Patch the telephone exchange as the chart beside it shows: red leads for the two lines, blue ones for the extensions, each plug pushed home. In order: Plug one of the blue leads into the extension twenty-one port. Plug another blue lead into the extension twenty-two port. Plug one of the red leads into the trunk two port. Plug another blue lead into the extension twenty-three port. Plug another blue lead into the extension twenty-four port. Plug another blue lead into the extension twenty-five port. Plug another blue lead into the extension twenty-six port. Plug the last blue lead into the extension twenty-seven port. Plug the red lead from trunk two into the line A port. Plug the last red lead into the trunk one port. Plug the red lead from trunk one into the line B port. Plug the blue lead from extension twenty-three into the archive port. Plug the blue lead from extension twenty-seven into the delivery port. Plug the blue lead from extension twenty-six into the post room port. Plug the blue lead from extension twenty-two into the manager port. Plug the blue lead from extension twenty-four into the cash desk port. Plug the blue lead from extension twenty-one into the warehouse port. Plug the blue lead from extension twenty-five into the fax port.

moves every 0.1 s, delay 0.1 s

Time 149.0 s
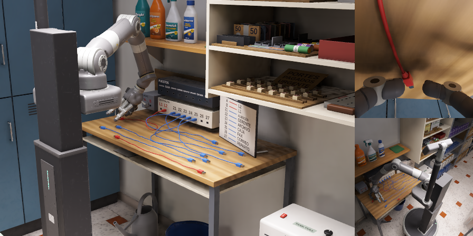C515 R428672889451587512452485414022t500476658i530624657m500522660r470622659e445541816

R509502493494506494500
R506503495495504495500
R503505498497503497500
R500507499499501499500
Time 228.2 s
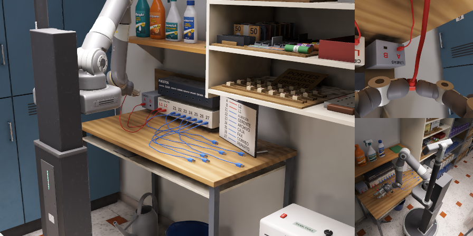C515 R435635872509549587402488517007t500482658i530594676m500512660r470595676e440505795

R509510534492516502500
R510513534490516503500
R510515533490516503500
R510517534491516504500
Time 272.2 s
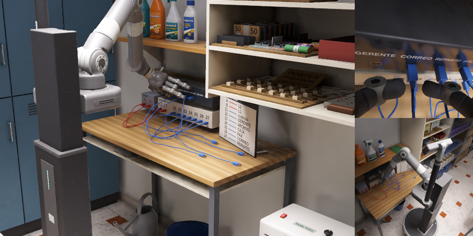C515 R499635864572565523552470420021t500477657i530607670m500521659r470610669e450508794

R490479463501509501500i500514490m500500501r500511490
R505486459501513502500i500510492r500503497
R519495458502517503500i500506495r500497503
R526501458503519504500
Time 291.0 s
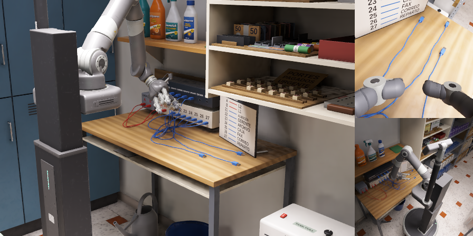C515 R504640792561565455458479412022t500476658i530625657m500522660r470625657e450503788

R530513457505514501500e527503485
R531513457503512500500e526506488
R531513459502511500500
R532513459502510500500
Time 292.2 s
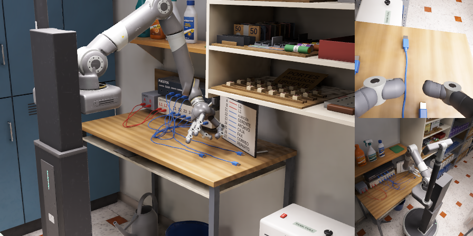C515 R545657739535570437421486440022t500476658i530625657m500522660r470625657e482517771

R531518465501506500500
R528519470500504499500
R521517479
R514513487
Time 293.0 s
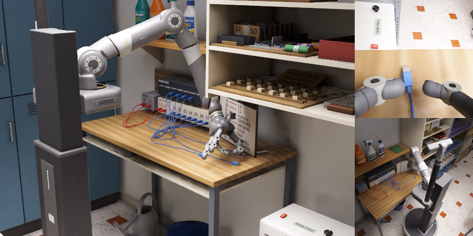C515 R560668721529570435416486448022t500476658i530625657m500522660r470625657e496532761

hold
hold
hold
R500499501
hold
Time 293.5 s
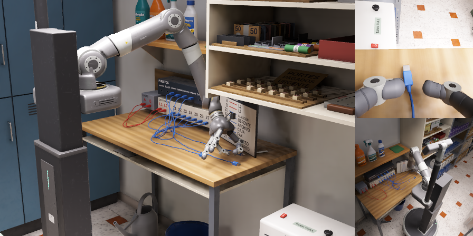C515 R560668721529570435416486448022t500476658i530625657m500522660r470625657e496531761

hold
hold
R501507498500498500500
R502514496500496500500
R502516496500496500500
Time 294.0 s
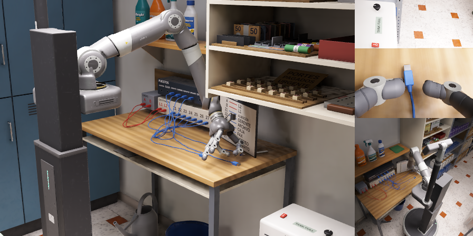C515 R561671721531570436417486445022t500476658i530625657m500522660r470625657e497534762

R501514498
R501511500
R501509501
R500506500
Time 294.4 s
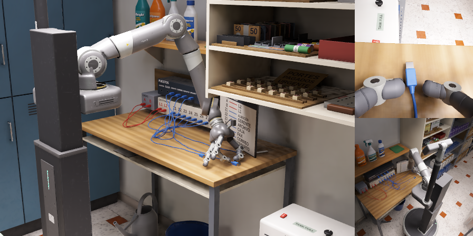C515 R561676720532570436418486444022t500476658i530625657m500522660r470625657e498537763

hold
hold
Rt500504500m500496500
Rt500505500m500495500
Rm500495500
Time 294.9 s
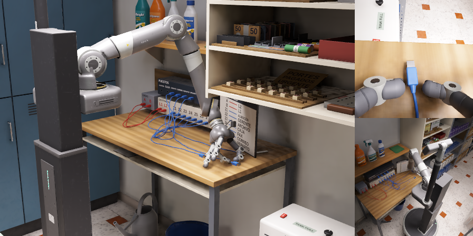C515 R561677720532570437418487444019t500478658i530625657m500520660r470625657e498538763

Rt500504500m500495500
Rm500495500
Rt500503500m500495500
Rt500499500m500499499
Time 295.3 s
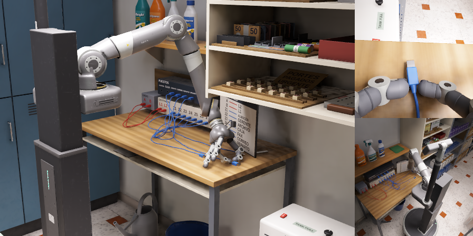C515 R561677720532570436418486444010t500482658i530625657m500515661r470625657e498538763

Rt500501498i500497503m500495497r500497503
Ri500495504r500494505
R500500500t500503498i500495504m500495498r500493506
Rt500504499i500495504m500495498r500494505
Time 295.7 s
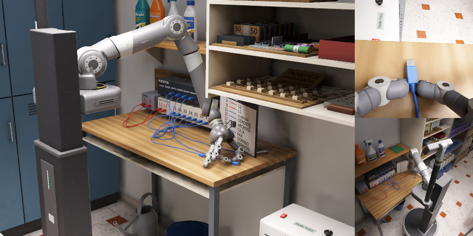C515 R561677720532570436418486444008t500481657i530623659m500513659r470623659e498538763

Ri500492506r500492506
Rt500505498i500492506m500494497
R500498501t500505497i500492506m500492496r500492506
R498490503500499499500t500506497i500493504m500491496r500492505
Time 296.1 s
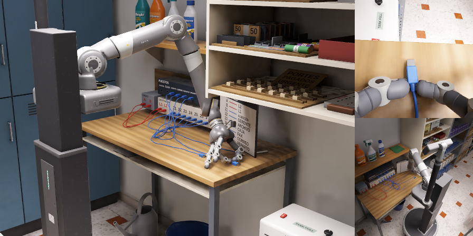C515 R561677720532570436419486444008t500482658i530613666m500513660r470617663e498538763

R495480508500497499500i500495503r500493505e491480501
R486476520500494499500t500507497i500496502m500490495r500495503
R477479532500490500500i500495503m500489494r500493504
R472484540500488500500i500492505m500490495r500493504
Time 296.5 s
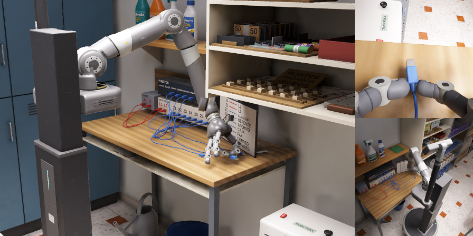C515 R558670725535570438421487440008t500482658i530607669m500513660r470609669e494531764

R471487542500488500500i500492504m500491496r500492505
R470487542500488500500i500493504r500492504e475481521
R471485542500487500500t500507496i500495502m500489494e475480517
R471482541500487500500i500496502e473479515
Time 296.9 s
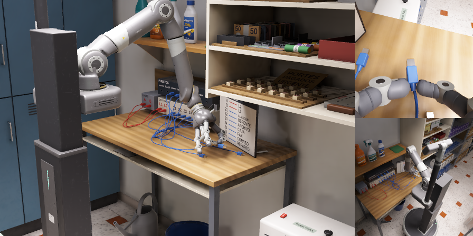C515 R545663743547570446434487426008t500482658i530599674m500513661r470600674e483521775

R472480540500488500500t500508496m500488493r500497501e472478512
R472478539500488500500t500506496i500498501m500489494e472477508
R473476538500489500500t500508495m500488493e471476504
R473475538500489500500t500509495m500486492e471477501
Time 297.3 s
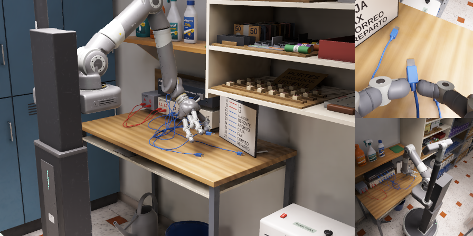C515 R531653763558570458452487413008t500483658i530595676m500513661r470595676e467508780

R473475538500488500500t500510494m500484490e471477499
R473475539500488500500t500511493m500482489e472479498
R474476539500488500500t500512493m500481488
R473479540500488500500
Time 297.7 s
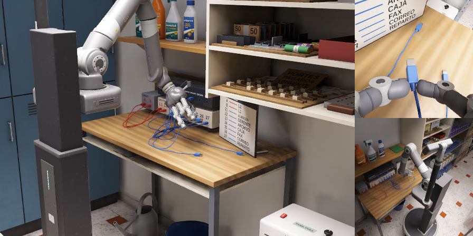C515 R521643779564570468467488407007t500483658i530595676m500513661r470595676e457500779

R472481540500488500500t500512492
R472483541500488500500
R471485542500487500500
R471487542501487500500
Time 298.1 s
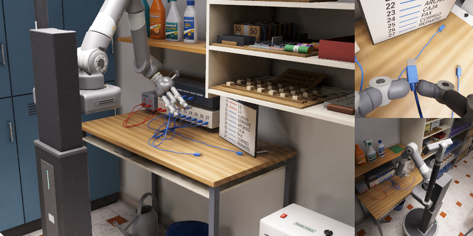C515 R507633799569570482487488402007t500483658i530595676m500513661r470595676e443492778

R471490542501487500500t500509494i500499500m500486491r500499501
R471492543500487500500t500508495m500487493e488498503
R471494543500487500500t500506496m500490495e490500504
R471496543501486500500t500508495m500488493e490501506
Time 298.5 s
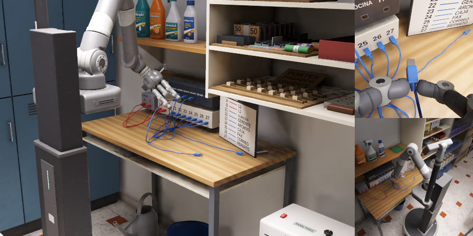C515 R495629816571570495505488401007t500482658i530594677m500513661r470595676e438491779

R470498543501486500500t500507496m500489494r500499500e491502508
R470499544501486500500m500490494
R470499544501486500500t500508495i500501500m500488493r500501500
R470499543501487500500t500509494m500486492
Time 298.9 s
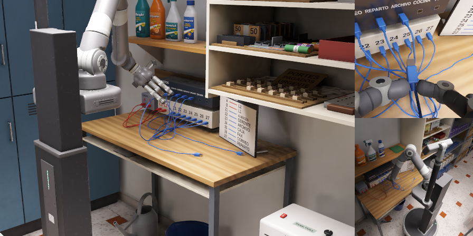C515 R480628838570570512528489405007t500483658i530594676m500513661r470593677e433493784

R472500543500487500500t500510494m500484491
R475501545500486501500t500509494m500486492r500499500
R481503547501487501500t500508495i500499500m500488493
R497508547501490500500t500509494m500486492
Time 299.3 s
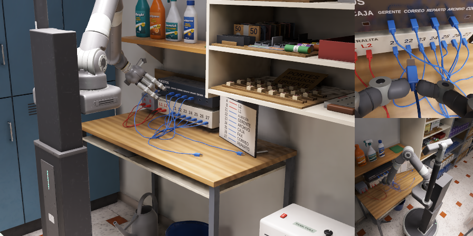C515 R469628855567570524544488411007t500483658i530595676m500513661r470595677e431495788

R513512545501493500500t500510494m500484491e516521519
R525514538501496501500t500511493i500501500m500483490
R530514529501498501500t500512492m500481488r500501500
R526511520
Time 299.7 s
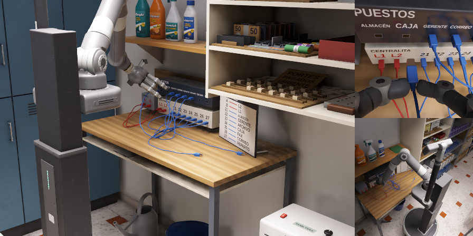C515 R472633875564570531553489416007t500483658i530594676m500513661r470594677e436504796

R518508513
R510503506
R504500501t500511493i500499500m500482489r500499500
Rt500508496m500487493
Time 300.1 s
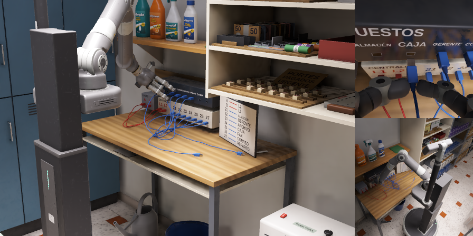C515 R480637882563570532554489417007t500483658i530595676m500513661r470595677e440509799

Rt500506497m500489495r500499500
hold
Rt500507496
Rr500501500
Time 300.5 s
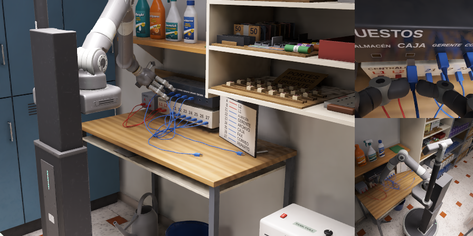C515 R480637882563570532554490417007t500482659i530594677m500513661r470594677e440509799

R500500499
hold
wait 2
R501500501499501499500
R502500502
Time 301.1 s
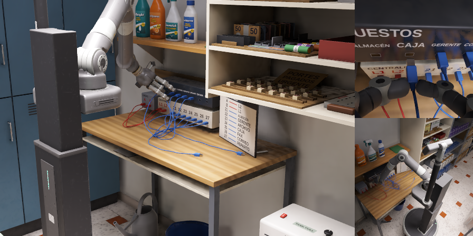C515 R480637881563570533554490417007t500482659i530594676m500513661r470595677e440509799

R502500502499501499500
R503500502498501499500
R503500503
R503499504
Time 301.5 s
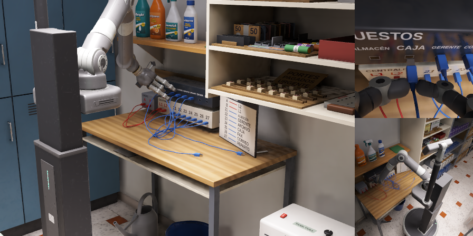C515 R481637882565570530553487416007t500482659i530594676m500513661r470595677e440511801

R504499503
R505500503
Rt500508496i500501500m500488494
Rt500509495m500486492
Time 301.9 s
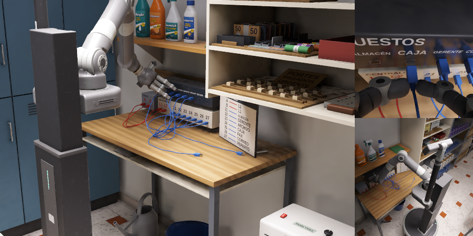C515 R482637884565570530553486416007t500482659i530594676m500513661r470595677e440511801

Rt500510494m500485491
Rt500511494m500483490
R503500502t500513493m500480488
R505500503t500513492m500479487
R507500505
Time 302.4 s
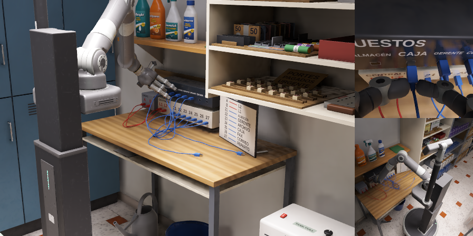C515 R483637884565570530553486416007t500482659i530595676m500513661r470595677e441512801

R508500505t500514492
R510500506
R512500507
R512500508
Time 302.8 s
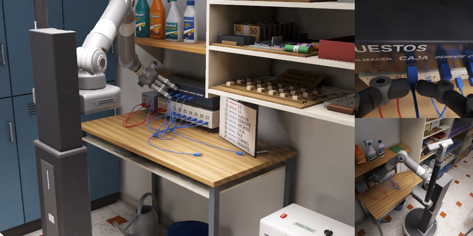C515 R484637885565570530553487416007t500483658i530595676m500514661r470595677e441513801

R510500507
hold
hold
R505500503496500495500
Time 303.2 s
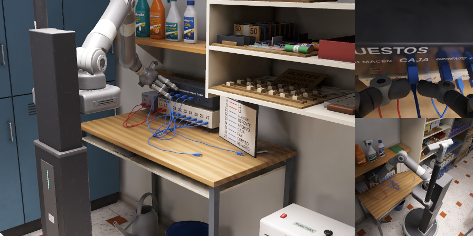C515 R484637885565570530553487416008t500483658i530595676m500514660r470595677e442513802

R501500500491500491500t500512493m500478488
R500500500491501492500t500508495i500508496m500485491r500508496
R501500500493501494500t500500498i500517491m500497496r500521488
R502500500495500496500t500494500i500521487m500506499r500522487
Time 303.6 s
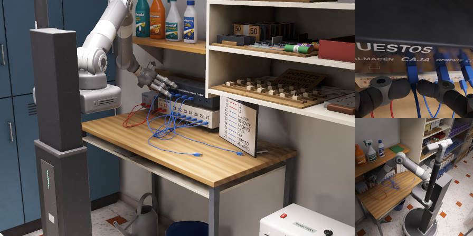C515 R484637885572566522550473418008t500483658i530598675m500514661r470595676e438515805

R501499500t500493500i500518488m500508499r500521487
R499499499t500493501i500514489m500509501r500521485
R496498497t500496500i500510492m500505500r500521482
R491493493t500499500m500501500r500510491
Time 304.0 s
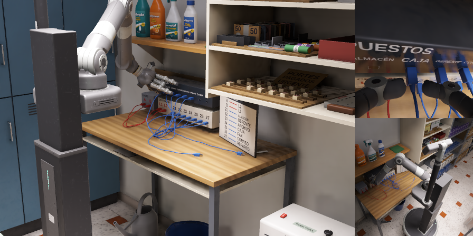C515 R484636885573565521550469419023t500476658i530622659m500522660r470623658e437517806

R487486487r500502498
R486480476501502501500
R490478466501504501500e496473478
R505484460501507502500
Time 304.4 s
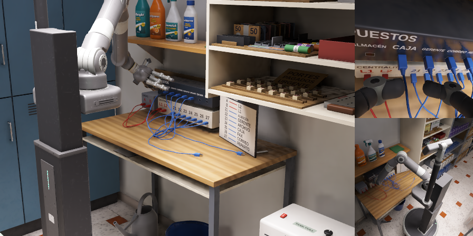C515 R479630877573565520549471418022t500476658i530625657m500522660r470626656e434510802

R521492457502510503500r500499501
R531497457503512504500
R533499458503512504500
R533499458502511503500
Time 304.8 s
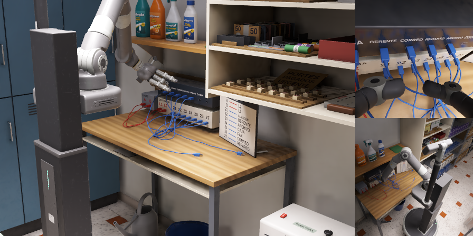C515 R488626859572568512538476410022t500476658i530625657m500522660r470625657e437501792

R533499459502511502500
R532501459503511502500
R532502459503511503500e515493484
R532504459502511503500e516496485
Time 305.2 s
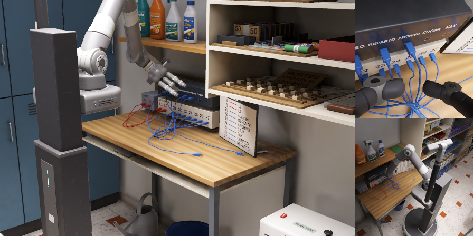C515 R502627840571570504523482404022t500476658i530625657m500522660r470625657e441496785

R533506459502511502500e514498488
R532509460502511501500e514501491
R531511461502510501500e516502493
R530514460501510501500
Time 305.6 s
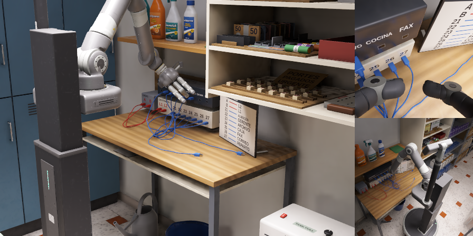C515 R519631820568573494506486401022t500476658i530625657m500522660r470625657e450495778

R530516461501510501500
R530518463501510501500
R529520463501510501500
R529521462500510501500
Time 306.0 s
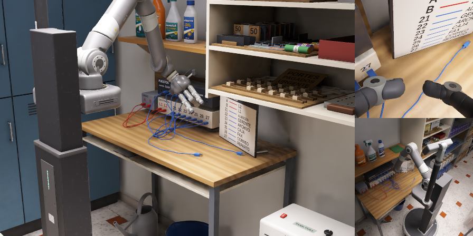C515 R530637805566574486492488401022t500476658i530625657m500522660r470625657e456498778

R529522463500510501500
R529522464501509501500e526517496
R528523463500509501500e526518494
R528522463500509501500e525520495
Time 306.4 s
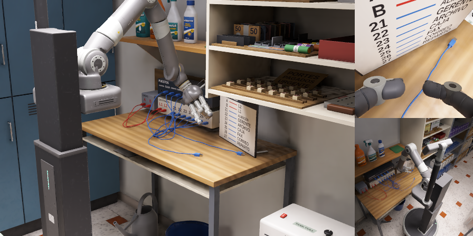C515 R545649786561575475476488404022t500476658i530625657m500522660r470625657e470508777

R528522464501509500500e524520495
R527524464501508500500e525521493
R526526463500506501500
R523525466500504500500
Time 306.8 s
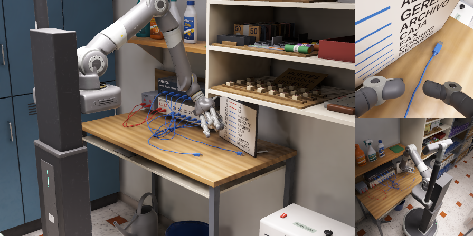C515 R556658772557576469465488407022t500476658i530625657m500522660r470625657e478515775

R519523471
R513518479500501500500
R508513485
R504506493
